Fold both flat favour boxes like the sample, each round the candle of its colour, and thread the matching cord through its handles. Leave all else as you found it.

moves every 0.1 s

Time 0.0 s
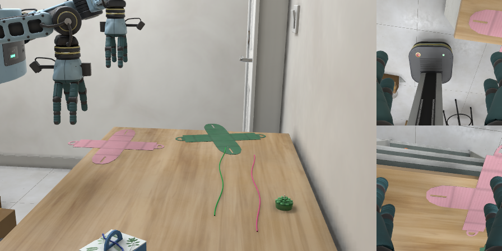C517 R429571505500600500497500600112t519434631i519566631m481566631r481434631e356527483 L444550593500600500502500400112t519566631i519434631m481434631r481566631e407508659

R499499501 L499499501
R499498500499494500500
R500496499498485501500
R500493497497475501500
R501492496496467502500
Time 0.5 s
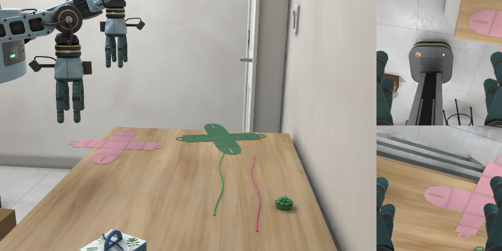C517 R429570504499600498484502599112t519434631i519566631m481566631r481434631e357527483 L444550593500600500502500400112t519566631i519434631m481434631r481566631e407508659

R501491495496462502500
R501490494496460502500
R502490494496459502500
R501490494495459502500
R501490494495459502500
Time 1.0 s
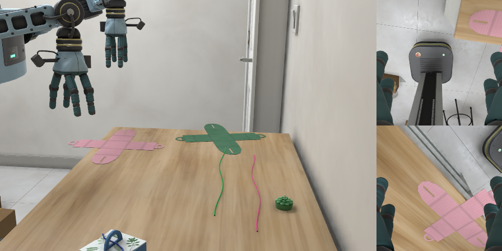C517 R430566501499600491429506570112t519434631i519566631m481566631r481434631e358526483 L444550593500600500503500400112t519566631i519434631m481434631r481566631e407508659

R501490494495459502500
R501490494495459502500
R501490494495459502500
R501491494495459502500
R501491494495459502500
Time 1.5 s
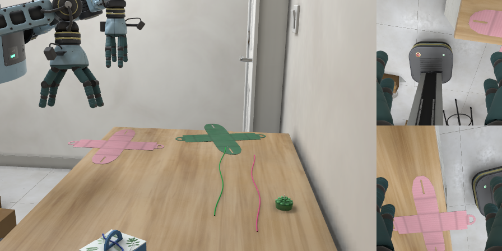C517 R431563498503599486403506524112t519434631i519566631m481566631r481434631e358526483 L444550593500600500503500400112t519566631i519434631m481434631r481566631e407508659

R501490494495459503500
R501491495495462504500
R500493497496474503500
R500496499498486502500
hold
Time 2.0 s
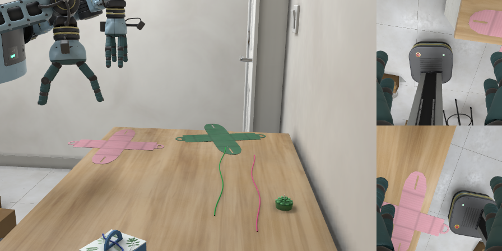C517 R432560496506598482402502478112t519434631i519566631m481566631r481434631e358526483 L444550593500600500503500400112t519566631i519434631m481434631r481566631e407508659

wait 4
R498499501
R498498502
hold
R498498502
hold
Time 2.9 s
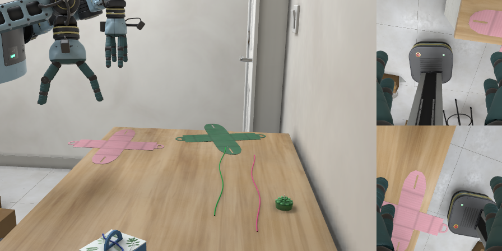C517 R432559496506598482403502477112t519434631i519566631m481566631r481434631e358526483 L444550593500600500503500400112t519566631i519434631m481434631r481566631e407508659

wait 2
L498501501499501500500
L499503499495505501500
L500507497488512503500
L500511494479521504500e507516524
L501513492470529503500e508524535
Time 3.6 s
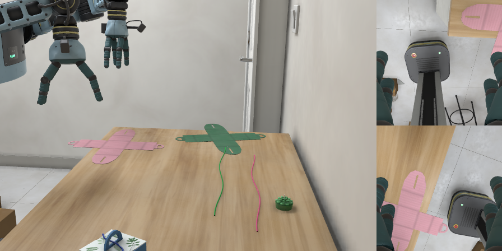C517 R431559496506598482403502478112t519434631i519566631m481566631r481434631e358526483 L444552591497599490491489401112t519566631i519434631m481434631r481566631e408511663

L502511491461535498500e507532546
L504506492453537492500e504541554
L507499497447536483500e498547561
Re501499501 L512491507445531474500e491550566
L516484519445522464500e481551568
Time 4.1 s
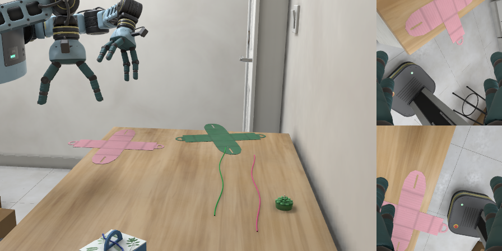C517 R431560496506598482403501478112t519434631i519566631m481566631r481434631e358526483 L446554587489576436443442442112t519566631i519434631m481434631r481566631e409526685

L520479531450512457500e471549568
L522479543457502453500e464543564
L523480551466494451500e459538557
L521483555476488454500e458530549
L517487553484485458500e460521541
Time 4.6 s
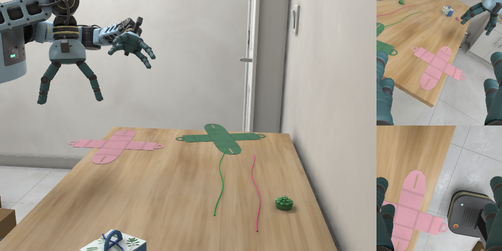C517 R431559496506598482403502477112t519434631i519566631m481566631r481434631e358525483 L456545602518525405408469475112t519566631i519434631m481434631r481566631e395543711

L512491547491485466500e465514532
L508494537495487474500e473509523
L505496525498491484500
L502498513499495492500
hold
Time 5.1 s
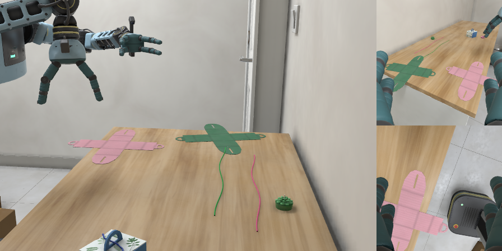C517 R431559496506598482403502478112t519434631i519566631m481566631r481434631e358526483 L460542616539508408408499461112t519566631i519434631m481434631r481566631e385546720

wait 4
L498499501
hold
L498498502
hold
L498499501
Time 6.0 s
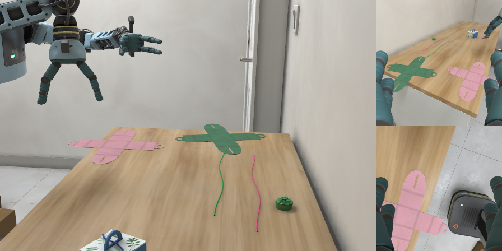C517 R431559496506598482403502477112t519434631i519566631m481566631r481434631e358526483 L460542617539507408408500460112t519566631i519434631m481434631r481566631e384546721

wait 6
L499499501
hold
hold
hold
hold
hold
R499500501500501499500
R501500502500503498500
R503501504500505497500
R507501506501508495500
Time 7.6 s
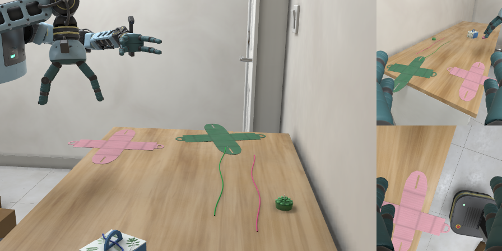C517 R432560496506598482402503479112t519434631i519566631m481566631r481434631e358526483 L460542617539507408408500460112t519566631i519434631m481434631r481566631e384546721

R510502508502511493500
R513503510503515491500
R515504513504518489500
R517505516505521487500
R520506519507524486500
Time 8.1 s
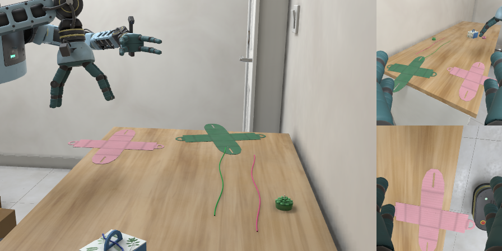C517 R437561500514598484401514499112t519434631i519566631m481566631r481434631e359526484 L460542617539507408408500460112t519566631i519434631m481434631r481566631e384546721

R522506522510527484500e507504501 Le501501498
R524507525513530483500e507505501
R525507528516532482500e507507500
R526507531520534482500e507508502 Le501500499
R526506535524536482500e507509501
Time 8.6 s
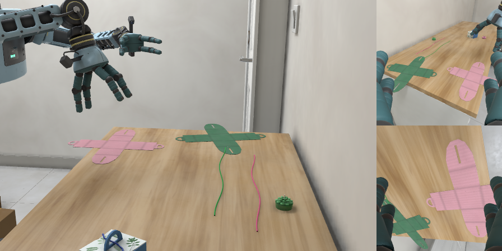C517 R449564511533594491418533546112t519434631i519566631m481566631r481434631e362527484 L460542617539507408408500460112t519566631i519434631m481434631r481566631e384547721

R525506539529537483500e507512502 Le500500500
R525505541533539483500e506512503
R526504541538539483500e503514502
R530501538541537478500e497514501
R535493528536526469500e489512499
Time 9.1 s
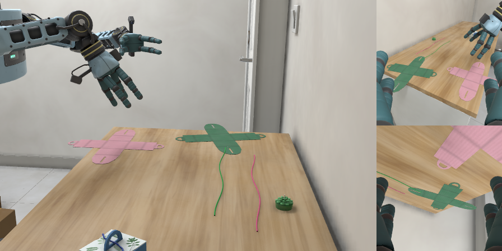C517 R461567527555583509464514592112t519434631i519566631m481566631r481434631e365532485 L460542617539507408408500460112t519566631i519434631m481434631r481566631e384547721

R533484516519506459500e479501494
R523475508497485452500
R505472511476467448500
R484475522462455449500
R464482538458448454500
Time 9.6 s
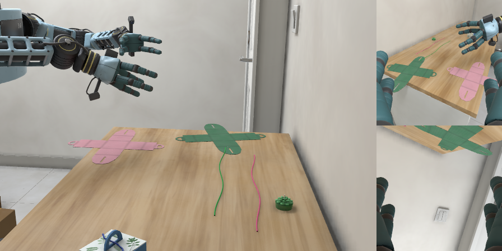C517 R470557533590536525461538584112t519434631i519566631m481566631r481434631e354530483 L460542617539507408408500460112t519566631i519434631m481434631r481566631e384546721

R452491550460445462500
R449497555468447473500e489484500
R455502552475453484500
R463508543480461496500
R470514531483469506500
